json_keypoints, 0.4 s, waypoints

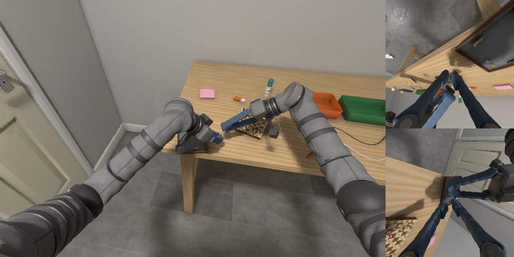R 642 7 99, -8 79 -61, -51 50 70, 10. L 608 34 68, 45 -45 -77, 71 71 0, 7. Camera 99 17 629, 68 15 -71, 21 -98 0
{"right": {"points": [651.7, -87.0, 172.4, 649.8, -0.2, 88.2, 634.6, 14.8, 109.4]}, "left": {"points": [554.0, 88.5, 159.8, 617.7, 43.7, 67.5, 598.8, 24.8, 67.5]}}

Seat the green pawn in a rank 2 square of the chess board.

{"right": {"points": [651.4, -77.8, 145.4, 637.9, 13.3, 67.0, 624.7, 26.6, 90.5]}, "left": {"points": [553.9, 88.4, 159.7, 617.9, 43.9, 67.4, 598.3, 24.3, 67.4]}}
